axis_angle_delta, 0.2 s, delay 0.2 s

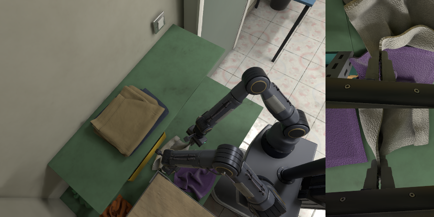R 472 53 851, 15 27 -95, 91 -40 3, 4. L 500 225 852, -7 3 -100, -27 -96 -1, 2. Base. Camera 374 346 2070, 26 -31 -91, -88 -47 -10

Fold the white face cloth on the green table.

right position: 0.1 -2.8 3.4; rotation: -0.47 -0.65 0.60 4.7; gripper: 0.0
left position: 0.0 -2.9 3.3; rotation: -0.07 -0.50 -0.86 13.4; gripper: 0.0
base: 0.0 0.0 0.0
